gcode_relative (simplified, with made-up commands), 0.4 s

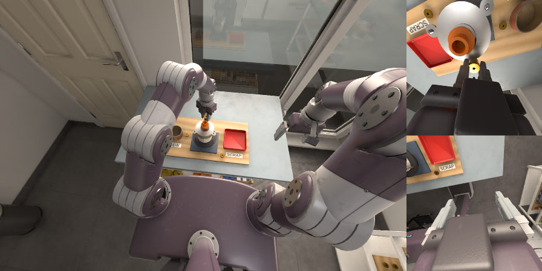R 332 -295 363, 0 0 -100, 0 -100 0, 94. L 513 53 200, 1 0 -100, 49 87 0, 24. Base. Head 7 60. Camera 9 7 881, 49 6 -87, 12 -99 0

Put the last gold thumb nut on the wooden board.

T2 G91 G1 X-0.4 Y3.3 Z12.9 A0.0 B0.0 C-4.4 S0.2
